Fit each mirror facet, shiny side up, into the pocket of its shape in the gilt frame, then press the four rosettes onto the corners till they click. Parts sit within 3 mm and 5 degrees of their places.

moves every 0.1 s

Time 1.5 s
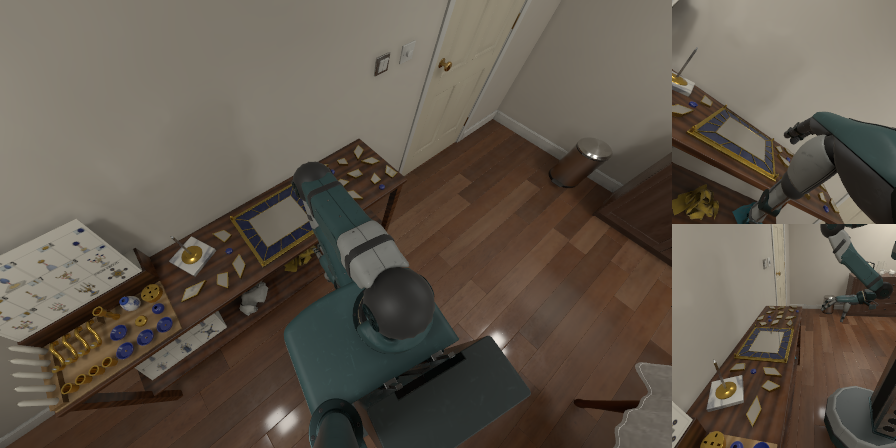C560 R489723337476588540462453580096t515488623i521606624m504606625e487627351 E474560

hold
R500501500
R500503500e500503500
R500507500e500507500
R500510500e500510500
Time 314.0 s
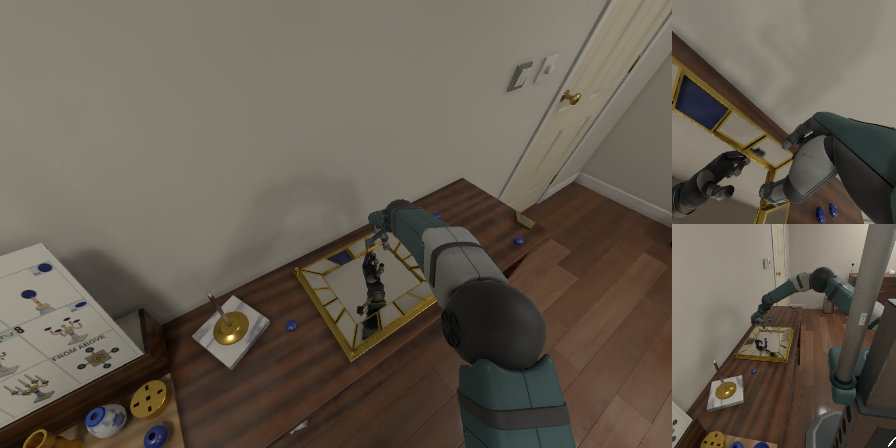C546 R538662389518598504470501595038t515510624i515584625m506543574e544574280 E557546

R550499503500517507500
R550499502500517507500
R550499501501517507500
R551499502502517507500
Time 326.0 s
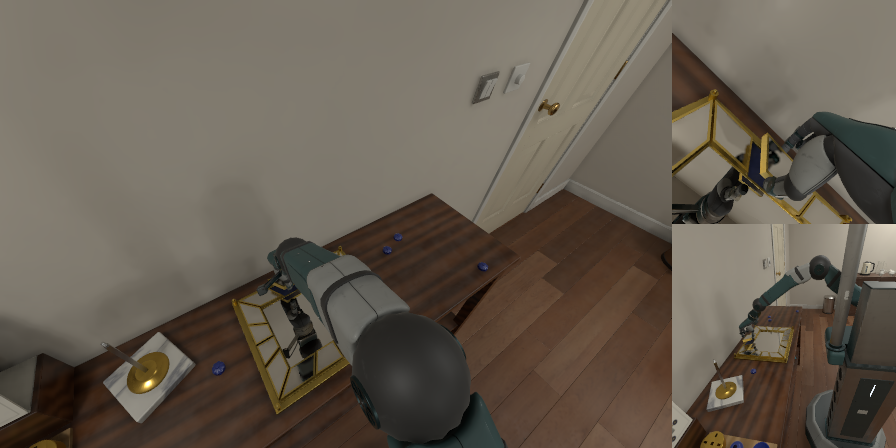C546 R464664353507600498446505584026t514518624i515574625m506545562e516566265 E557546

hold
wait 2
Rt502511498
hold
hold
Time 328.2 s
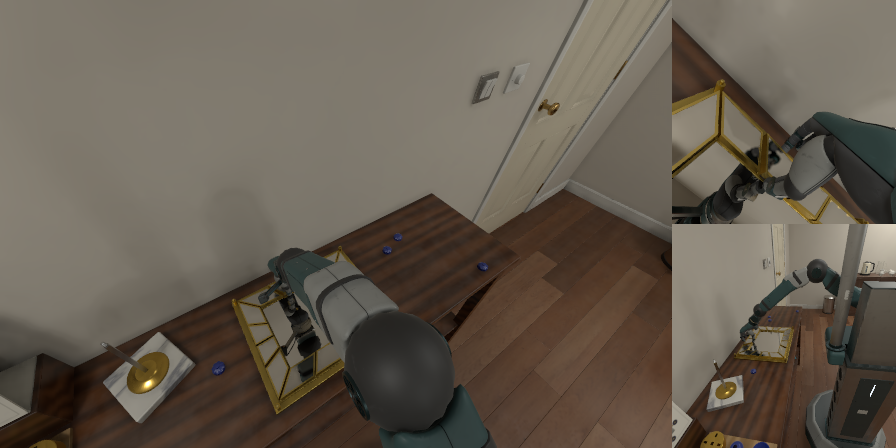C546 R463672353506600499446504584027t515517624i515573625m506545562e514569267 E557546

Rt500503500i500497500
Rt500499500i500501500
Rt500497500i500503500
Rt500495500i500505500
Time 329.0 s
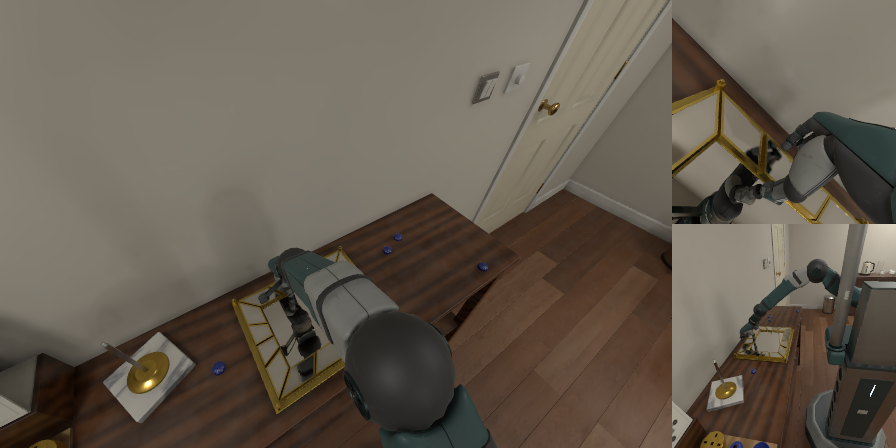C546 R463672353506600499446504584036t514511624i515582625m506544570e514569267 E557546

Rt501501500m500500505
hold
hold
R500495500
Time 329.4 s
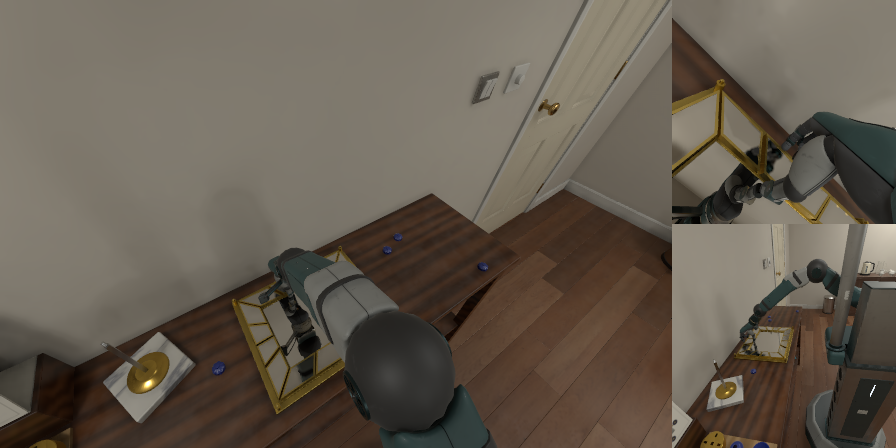C546 R463672353506600499446504584035t515512624i515582625m506543574e514569267 E557546

R500489500
R500481500
R501476500
R501478500
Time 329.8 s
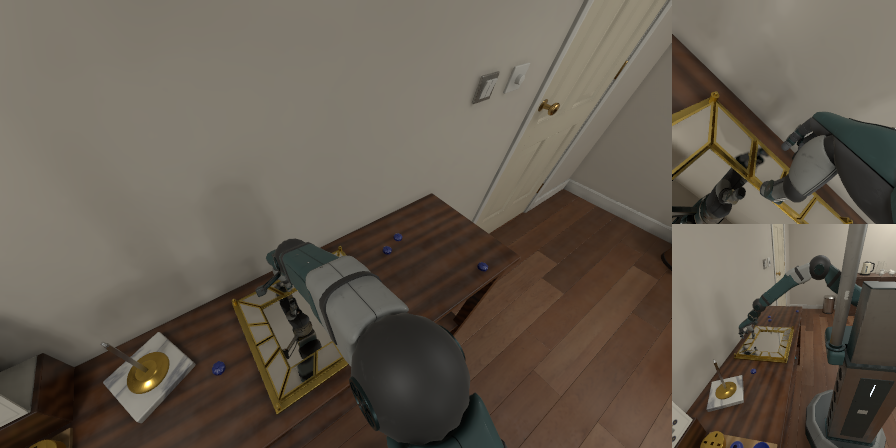C546 R463663353506600499446504584035t515512624i515582625m506543574e516565265 E557546

R500486499
R500493500
hold
hold
hold
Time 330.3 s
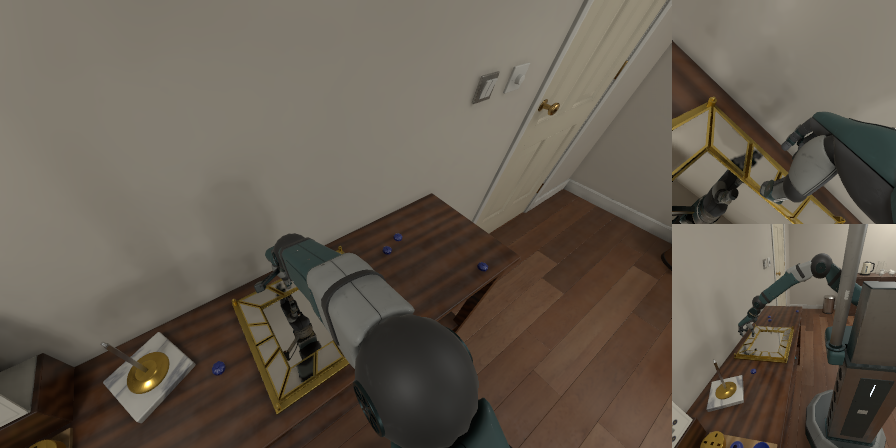C546 R463660353506600499446504584035t515512624i515582625m506543574e516564264 E557546

hold
Rt500499500i500501500
Rt500494501i500507501
Rt500486501i500516501
Rt500480499i500519499
Rt500482498i501516497
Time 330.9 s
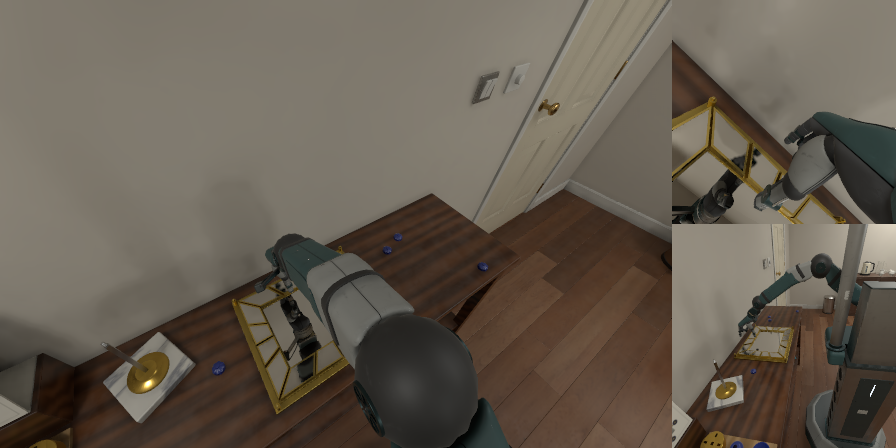C546 R463660353506600499446504584060t515496625i515600626m506543574e516564264 E557546

hold
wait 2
Rt500499500
R501499500
R506500503500501500500
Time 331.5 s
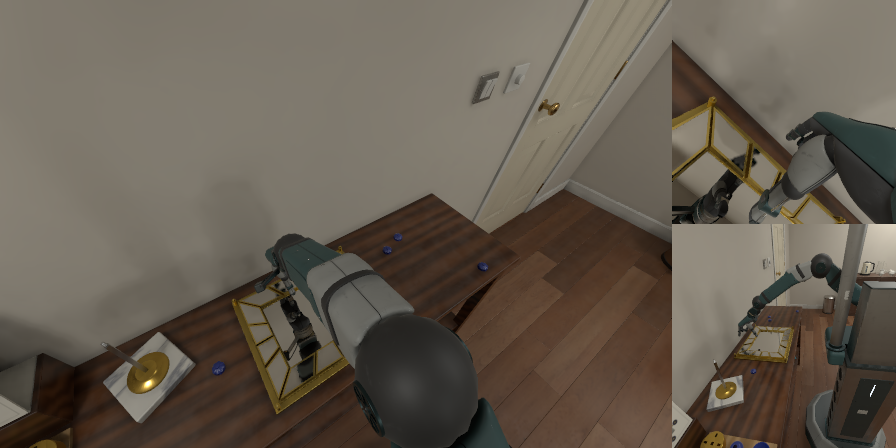C546 R463660353506600499446504584071t515488623i516605624m506543574e516564264 E557546

R514501508500503500500t500506501i499495501
R527502515500506501500t500514501i499488501
R538503521500508501500t500513501i500487501
R545505524500509501500t500511501i500491499
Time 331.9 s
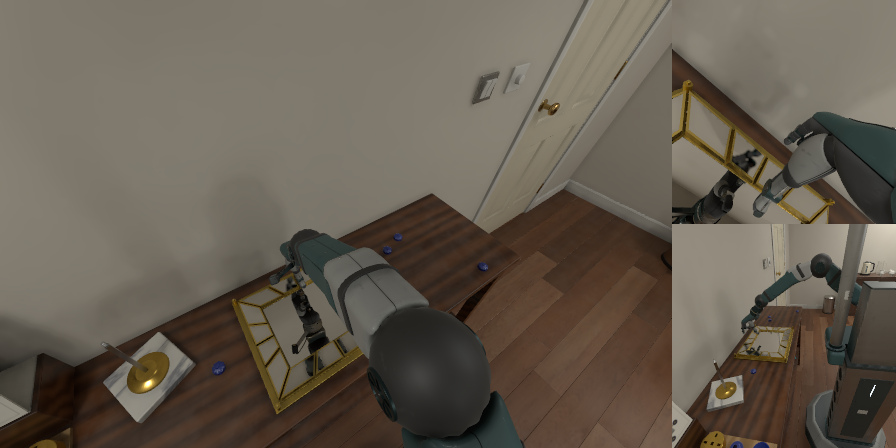C546 R473661359505600498453504588055t515498625i515593626m506543574e520564266 E557546

R548505526501510501500i500491490
R549505527501510501500t500502497i500489483
R550505527501510501500t500505494i501490484
R549505527500510501500t500509487i500496492
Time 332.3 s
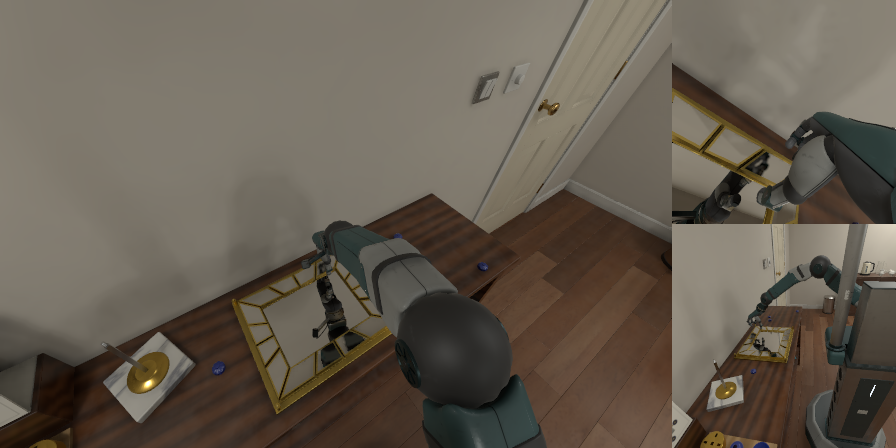C546 R494664370503600498467503594041t515505623i515579611m506543574e528567272 E557546

R549505527500509500500t501511484i501497497
R550505526501509500500t501510487i501497499
R550505526501509501500t499499502i500497498
R549505526501509501500t499498502i500499500
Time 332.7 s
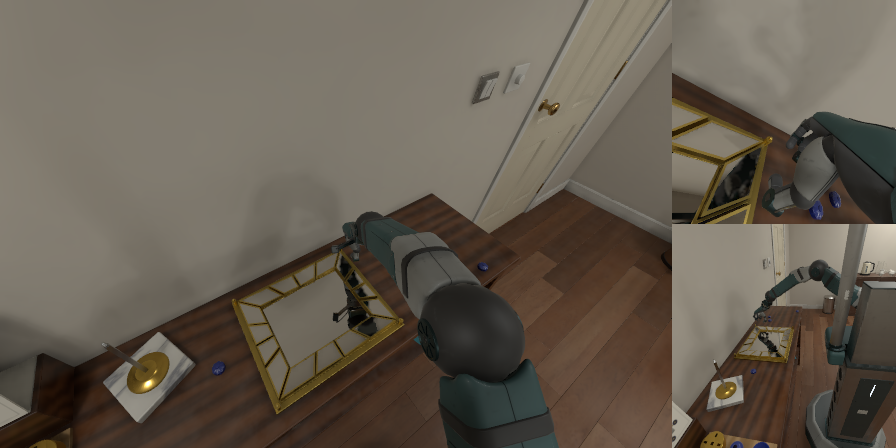C546 R514666381502600498480502598028t516517609i516576608m506543574e536572277 E557546

R550505527501509501500t499499499i500499500
R550505527501509501500t500505495i500497500m500500499
R549505526501509501500t501507495i501495498m500500497
R549505526501508500500t501502497i500501500m500500501
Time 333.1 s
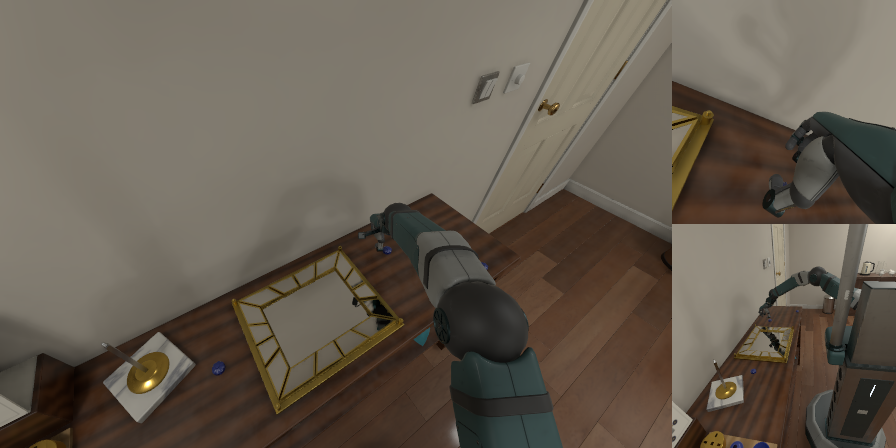C546 R535668393501600498494502600025t516518608i517573607m506544573e544582283 E557546

R548506525501508500500t500499500i500501500m500500501
R542507522501507500500t500499499i499503501m500500502
R533508517501505500500
R520508510501503500500
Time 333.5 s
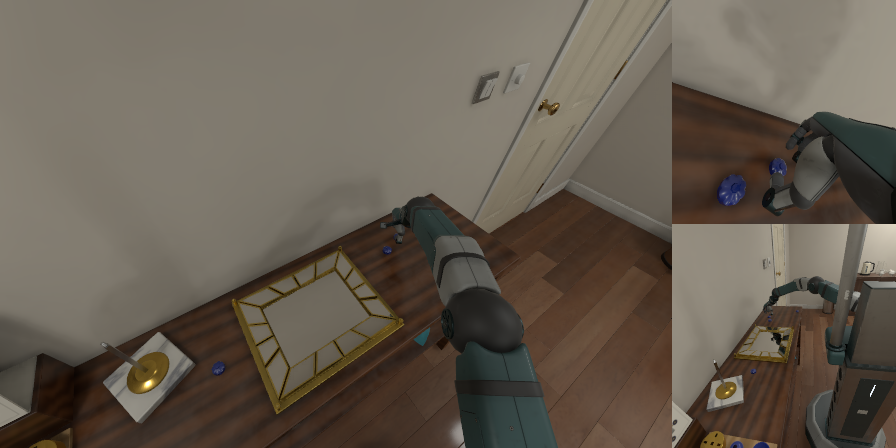C546 R551671401500600499503501600026t516518607i516574607m506543574e551595288 E557546

R509506505
R504503501
R502501500501500500500
hold
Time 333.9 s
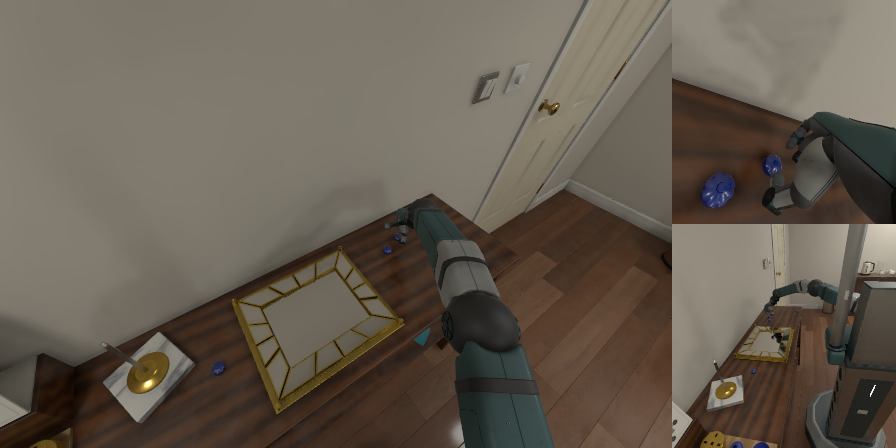C546 R555673403500600499505501600025t516519606i516575608m506543574e553598289 E557546

R500499500
hold
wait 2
R500503500
R500507500
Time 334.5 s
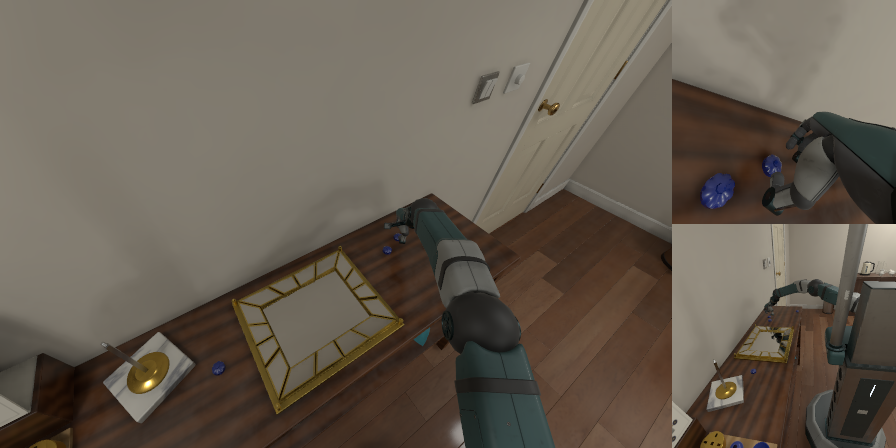C546 R555673404500600500505500600025t516519606i516575608m506543574e553598289 E557546

R499511500
R499513499t501504500i501495500
R500511499
R501507500
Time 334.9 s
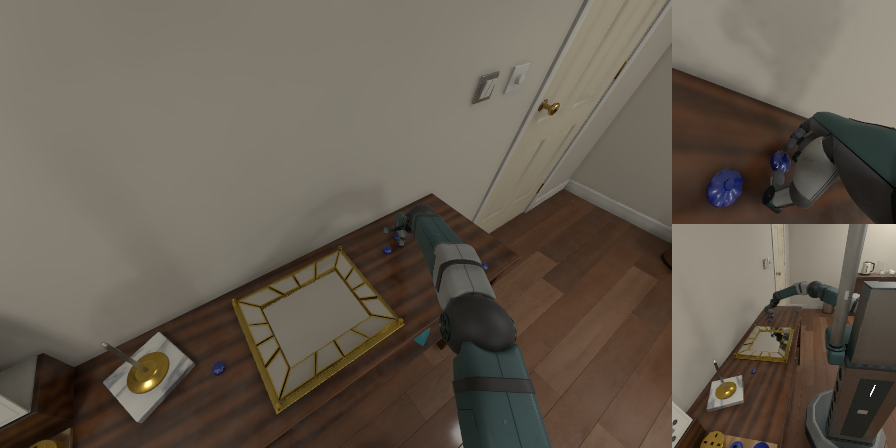C546 R554678403500600500505500600021t517521606i517571608m506543574e553601290 E557546

R500503500t500502500i500495500
R500501500i500495500
Rt500501500
Rt500503500i500495500
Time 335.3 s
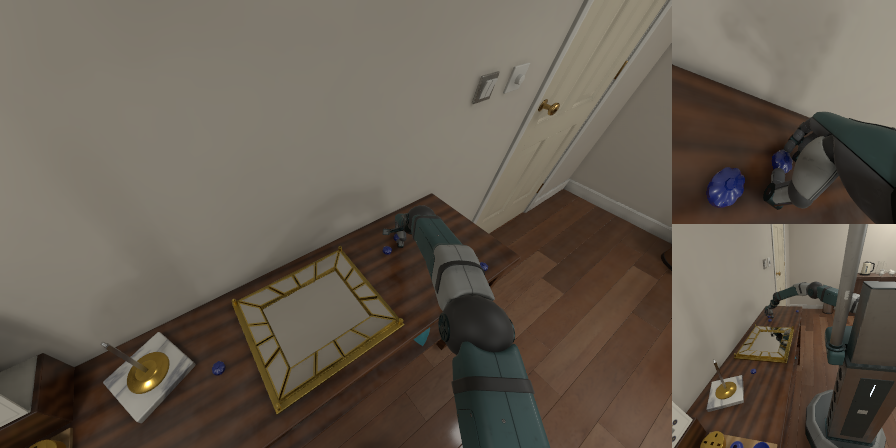C546 R555679404500600500505500600016t517523606i517566608m506543574e553601290 E557546

Rt500504500i500495500
Rt500501500i500499500
Rt500503499i501497498m500500499
Rt500506498i501494497m500500497
Ri501493497
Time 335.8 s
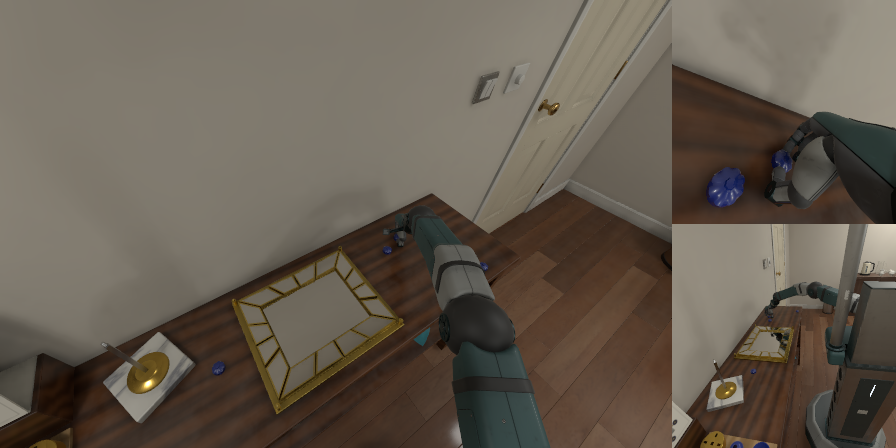C546 R555679404500600500505500600014t517526606i517566608m506543572e553601290 E557546

R500499500t500507498i501491497m500500497
R500495500i502491496m500500497
R499490499m500500497
R495483498500499500500m500500497
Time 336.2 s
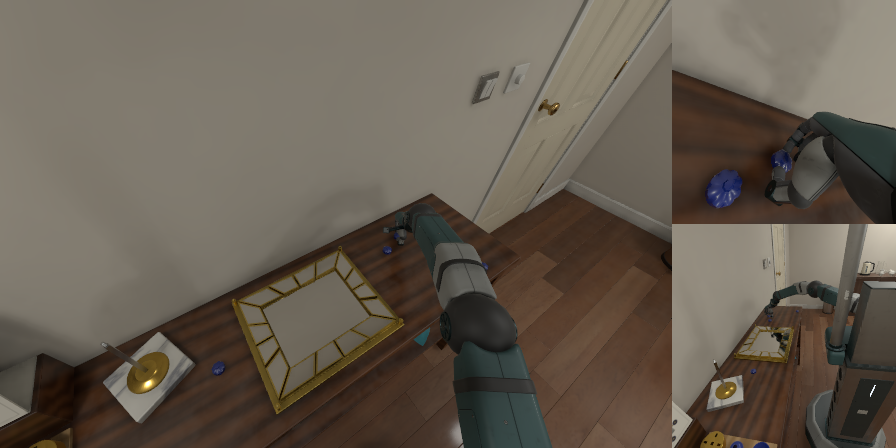C546 R554676403500600500505500600013t517526607i518566608m506544569e552600290 E557546

R488479496500498500500
R475482492500496500500i501491496m500500497
R463486488500495500500
R456490485500494500500m500500497
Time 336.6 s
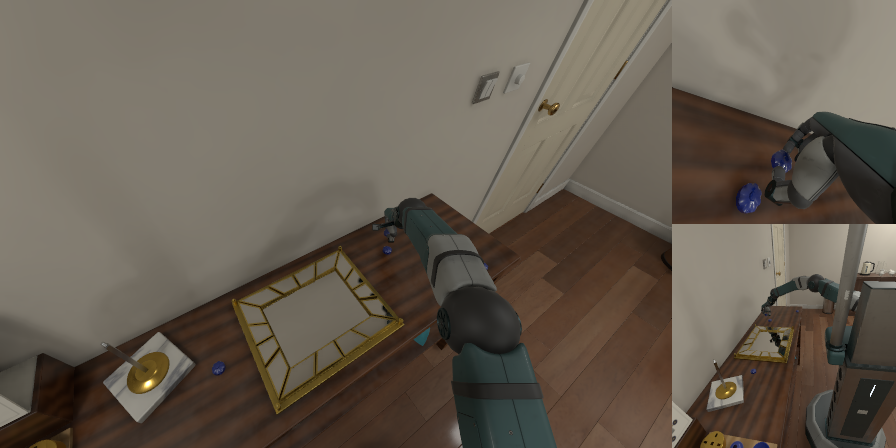C546 R542669400500600500499500600013t517526607i517566608m506544565e548590287 E557546

R452492484500493500500
R450493484499492500500
R449493484499492500500m500501499
R450493484500492500500
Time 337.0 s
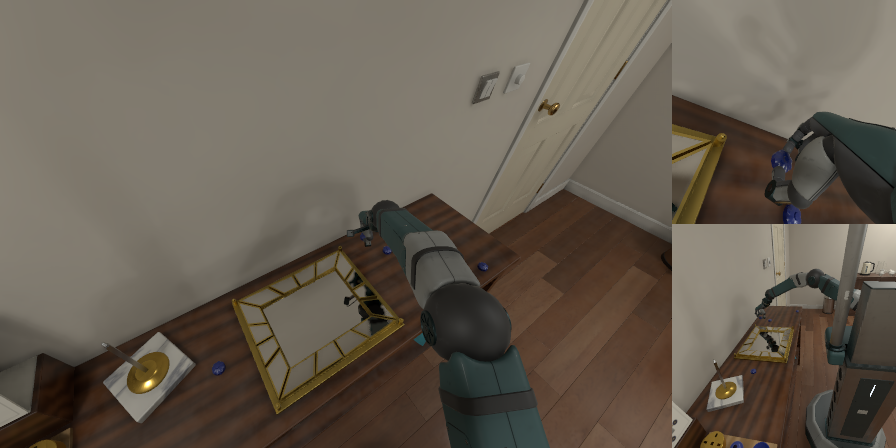C546 R521666393500600500487500599014t517526607i517566608m506544564e540582283 E557546

R451494484500493500500
R458498486499494500500
R468500490500495500500
R480503494
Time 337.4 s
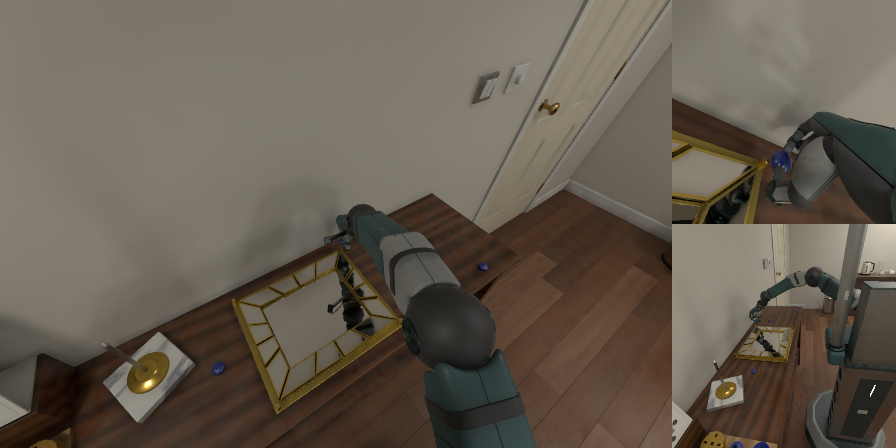C546 R505666388500600500478500598014t517526607i517566608m506545563e533579281 E557546

R490504497
R496503498499500500500
R499501499
R500499500500500500500
hold
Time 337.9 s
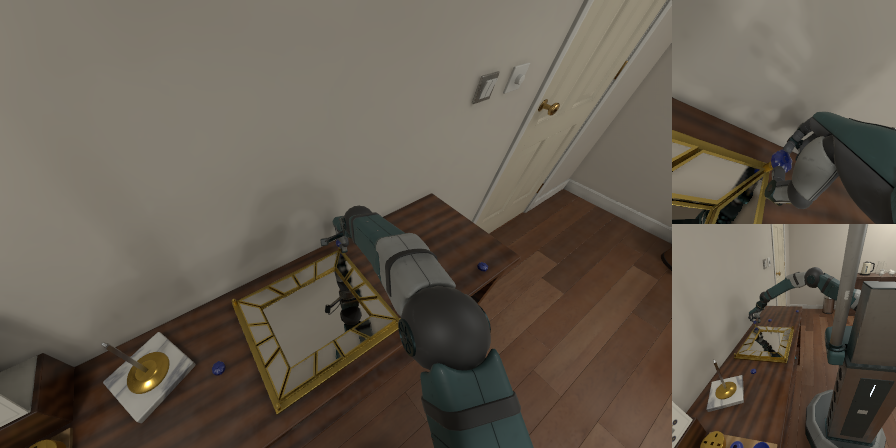C546 R504666387500600500478500598014t517526607i517566608m506545563e532580281 E557546

R500500500
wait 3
R500503500
R499506500
R499507500
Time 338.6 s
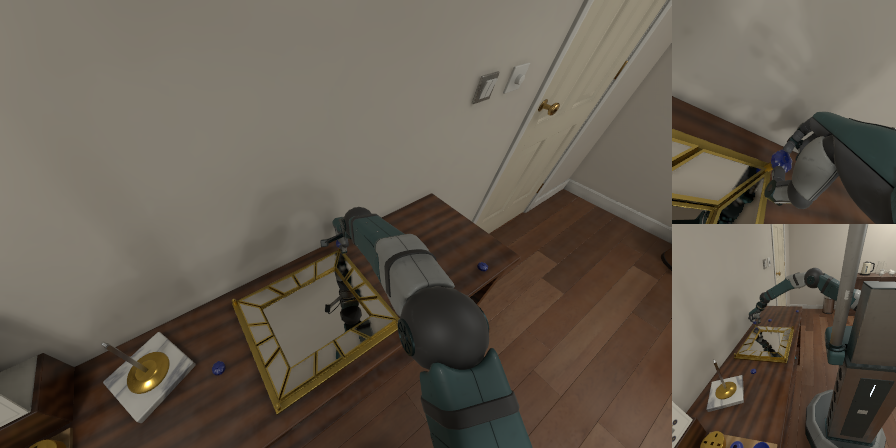C546 R504668387500600500478500598014t517526607i517566608m506545563e531580281 E557546

R500506500
R500505500
R500505500
R500504500
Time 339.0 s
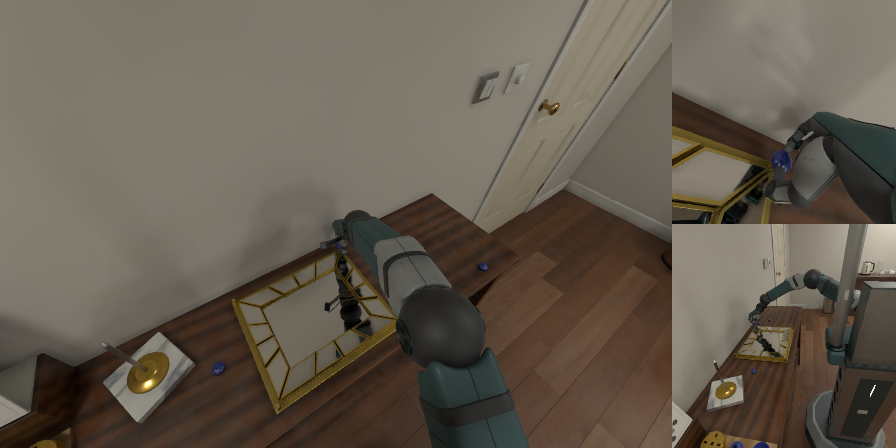C546 R504670388500600500478500598014t517526607i517566608m506545563e531582282 E557546

R501504500
R500504500
R500503499
R500504499
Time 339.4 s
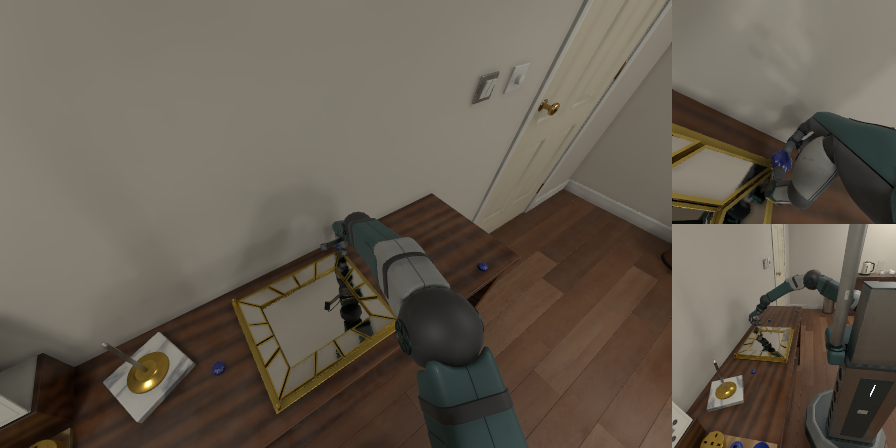C546 R504672388500600500478500598014t517526607i517566608m506545563e531582282 E557546

hold
R500504500
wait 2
R500501500
R500499500
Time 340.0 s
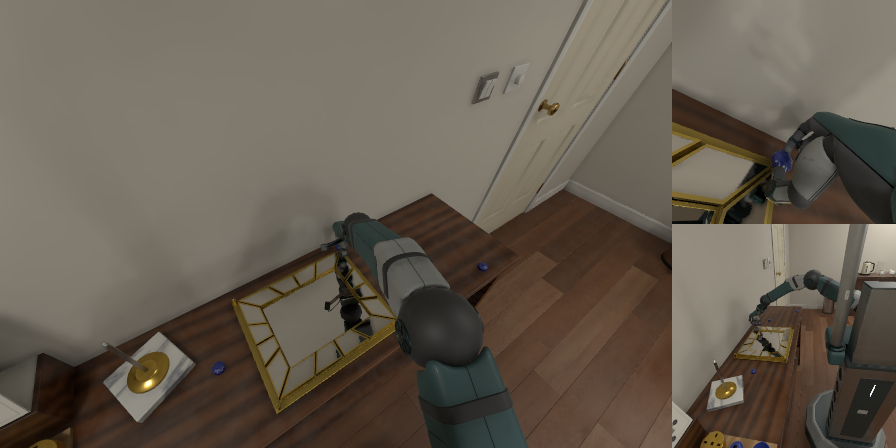C546 R504672388500600500478500598014t517526607i517566608m506545563e531583282 E557546

R500498500
R500497500
hold
R500497500
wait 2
R500499499t500503499i501495498
Rt500500499i500500501
R500500500t500498500i500502500
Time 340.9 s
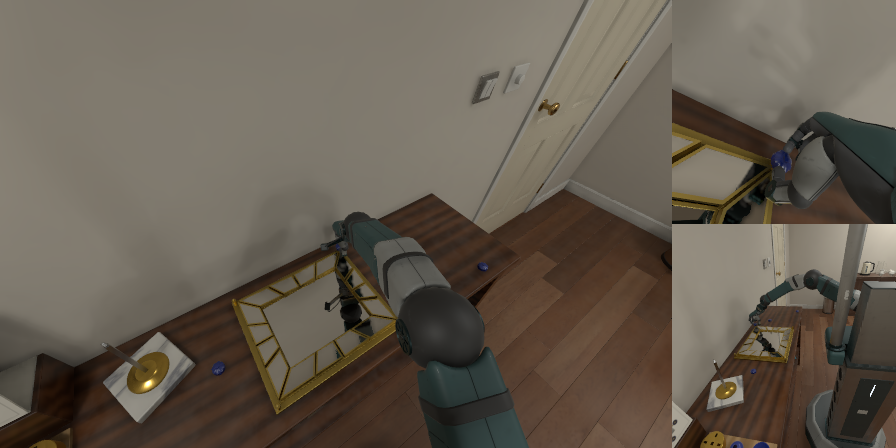C546 R504672387500600500478500598014t517526607i517566609m506545563e531582282 E557546

Rt499495501i499504499
Rt499492501i499508498m500499503
Rt499493500m500500506
Rt500498499i500504500m500499507
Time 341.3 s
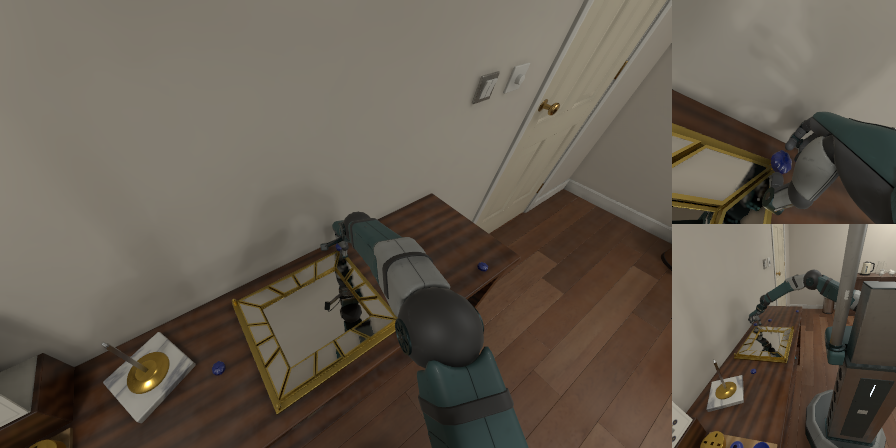C546 R504672388500600500478500598026t516518608i516574608m506544567e531582282 E557546

Rt500502499m500500506
R501500499i500499500m500500505
R507499498500501500500
R516499498500502500500t500499499i500501499m500500502
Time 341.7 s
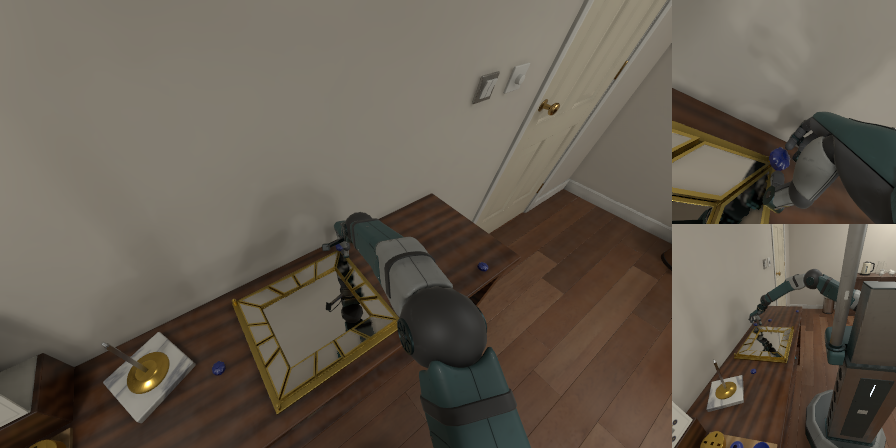C546 R506671387500600500479500598023t516520607i516573608m506544573e532582282 E557546

R530499496500504500500t500498500m500500501
R542499494500506500500t500498500i500502500
R549499493500507500500
R552499493500508500500
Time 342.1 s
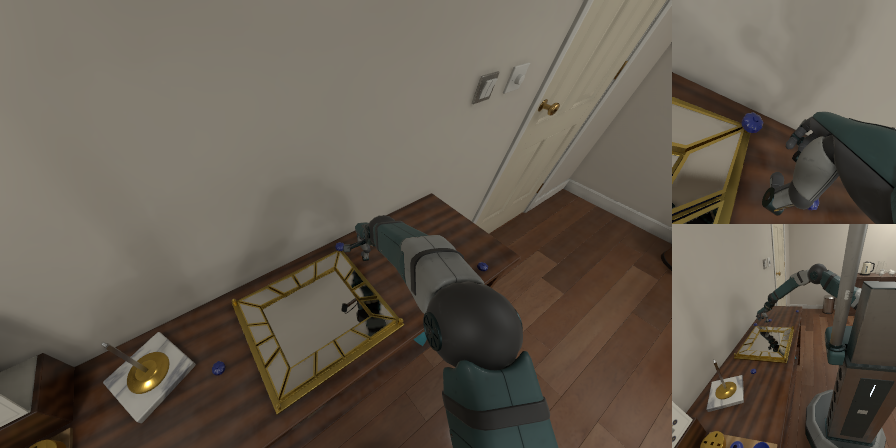C546 R521671385500600500487500599026t516519607i516575608m506544574e538576280 E557546

R554500493500509500500
R555499493500509500500
R555499493500508500500
R555499493500508500500
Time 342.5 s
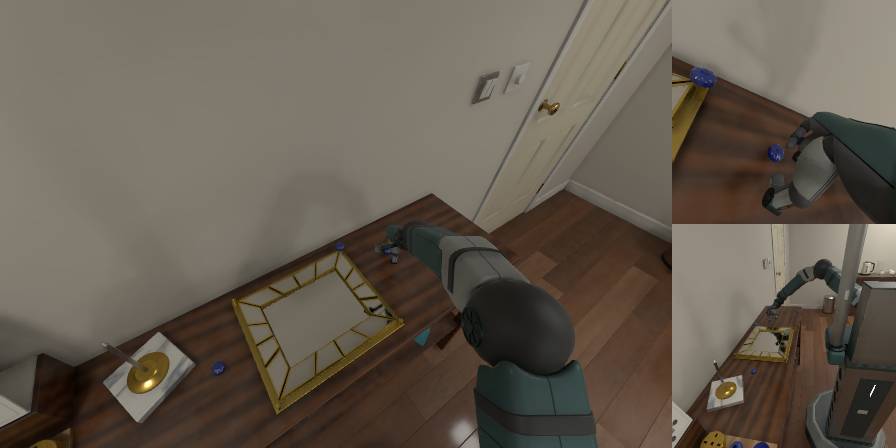C546 R546671382500600501501499600026t516519607i516575608m506544574e548572278 E557546

R555500493499509500500
R555499493499509500500
R555499493500509500500
R555500492500508499500
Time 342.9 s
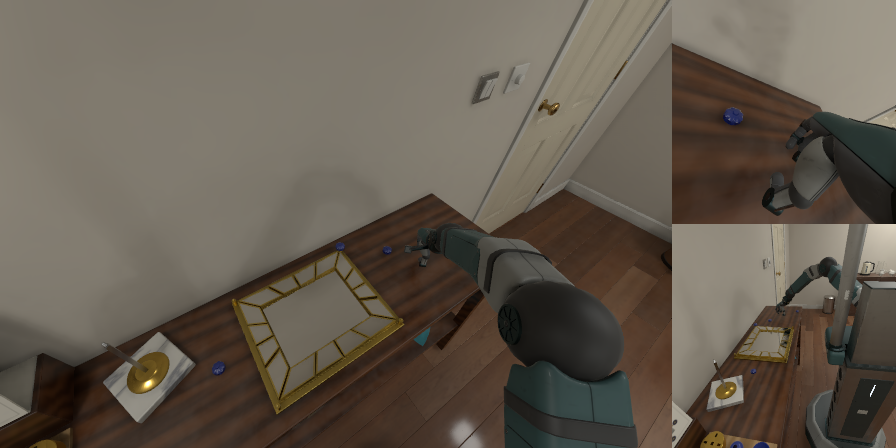C546 R569671379500600500515500599026t516519607i516575608m506544574e557570276 E557546

R556500492500508499500
R556499493500509500500
R555499493500509500500
R554500492500509500500
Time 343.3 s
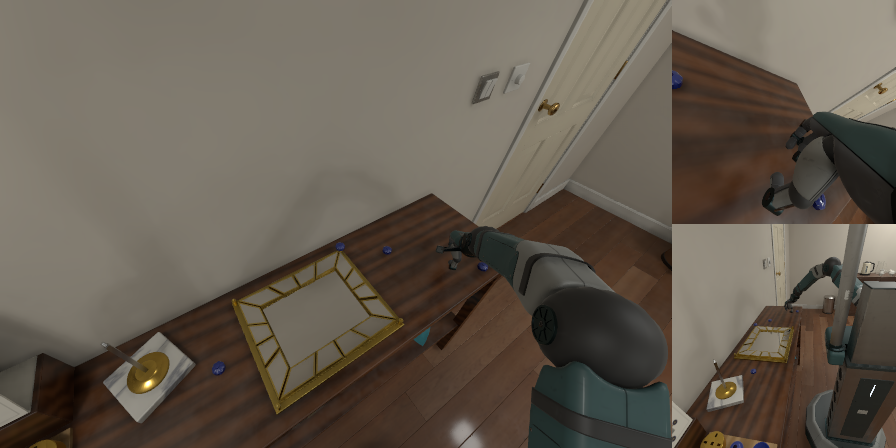C546 R589671376500600500526500597026t516519607i516575608m506544574e567571275 E557546

R555499492500509500500
R553500492500508500500
R545502494500506499500
R536505495500505499500
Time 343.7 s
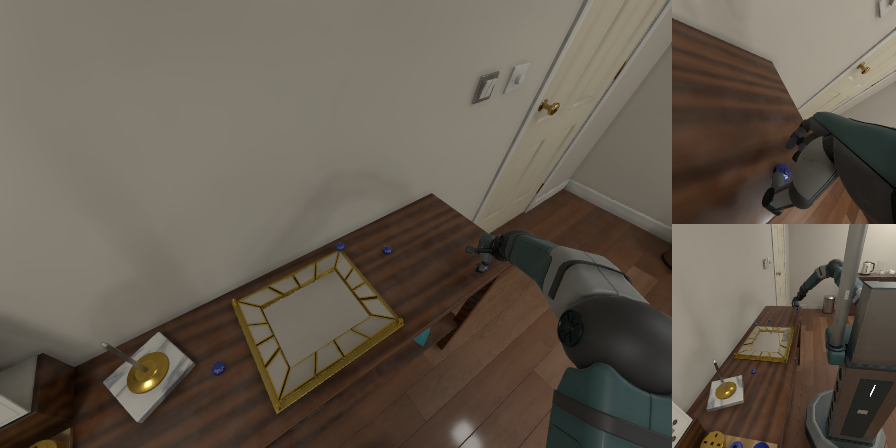C546 R613671373500600500538500593026t516519607i516575608m506544574e575574274 E557546

R523505497
R511505498500502500500
hold
hold
hold
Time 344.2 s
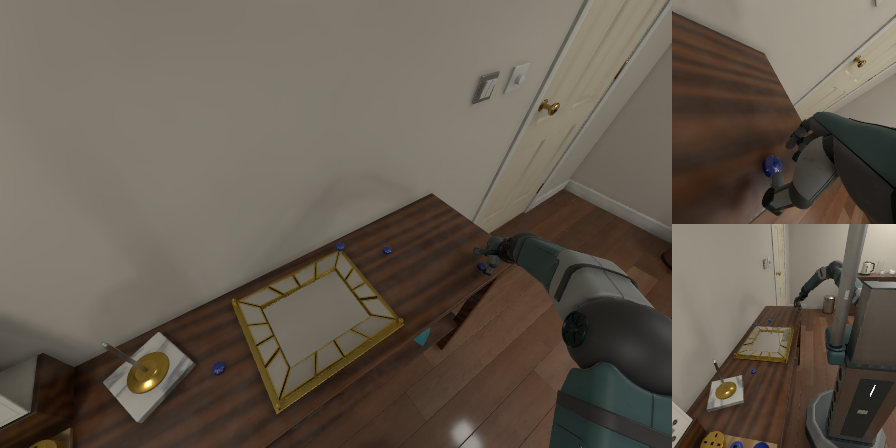C546 R617673372500600500540500592026t516519607i516575608m506544574e578576274 E557546

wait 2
R500504499
R500508499
R500512500
R500513500t501505500i501495500
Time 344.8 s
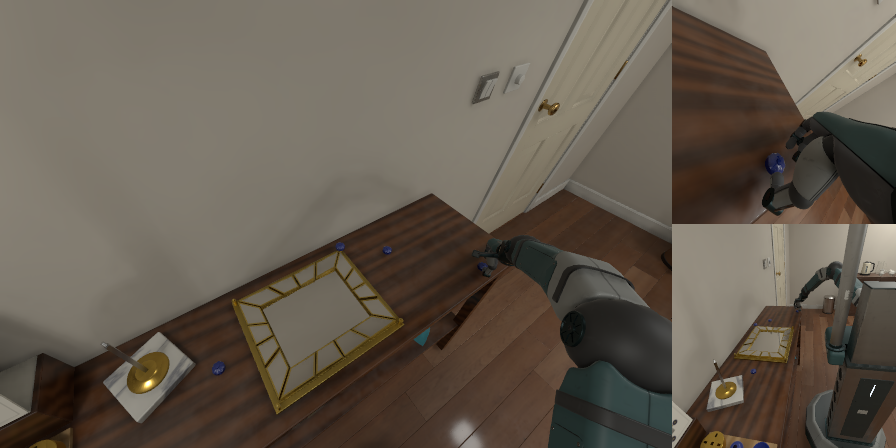C546 R617676372500600500540500592026t516519607i516575608m506544574e578578275 E557546

R499511500
R500506500i500495500
R500503499i500495500
Ri500495500
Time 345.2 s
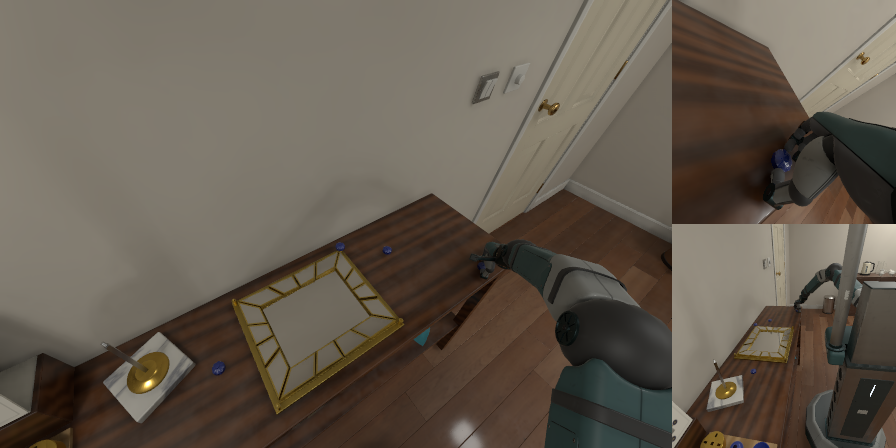C546 R617679372500600500540500592018t517523607i517569608m506544574e579579276 E557546

Rt500502500i501495500
R500500500t500503500i501495500
Rt500500499i500499499
Rt500503498i500497498m500500499
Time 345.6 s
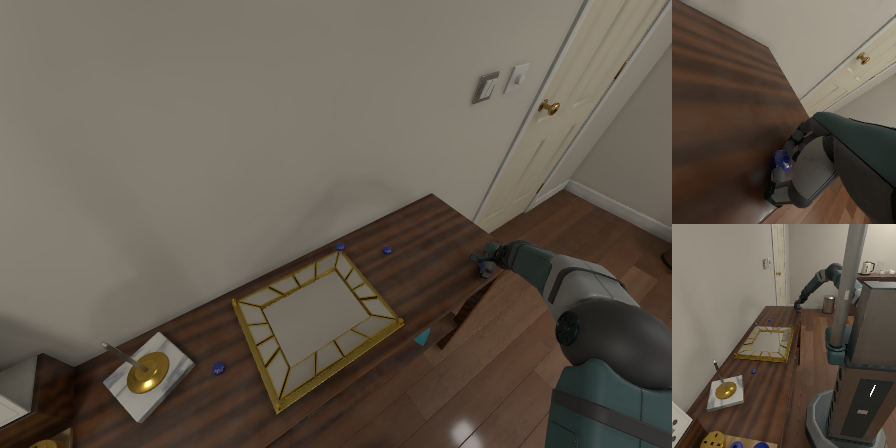C546 R617679372500600500540500592015t517524607i518565608m506544574e579579276 E557546

Rt501505498i501495497m500500497
Rt500507498i501494497
Rt500507498i501492497m500500497
R500499500m500500497
